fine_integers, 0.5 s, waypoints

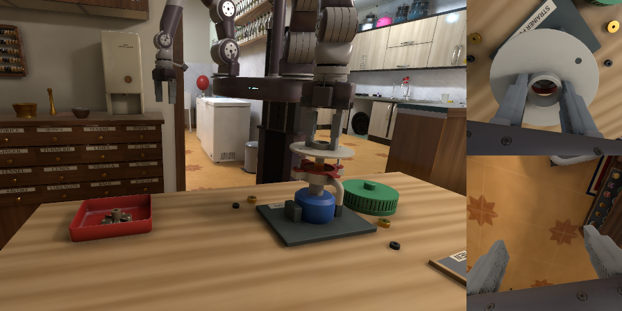R 321 -260 226, 0 0 -100, 0 100 0, 94. L 361 461 188, 0 0 -100, -21 98 0, 40. Base. Camera 870 716 305, -67 -69 -27, -72 69 3
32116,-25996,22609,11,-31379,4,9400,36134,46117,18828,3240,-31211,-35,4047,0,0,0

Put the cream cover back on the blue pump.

32080,-26013,22615,8,-31387,0,9400,36035,46114,18069,3238,-31217,-38,3058,-17,1,0
